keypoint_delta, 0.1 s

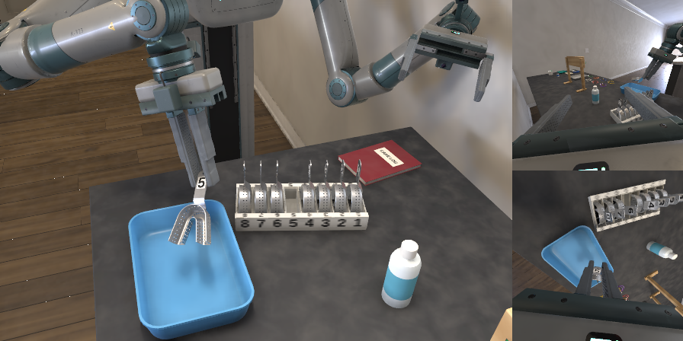R -87 470 595, 22 93 -31, 89 -32 -32, 19. L 340 404 793, -40 12 -91, -91 -11 39, 128. Camera 633, 0 61 79, 100 1 0

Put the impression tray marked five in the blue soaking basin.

R490523501506486470475501488 L500500500500500500500501500
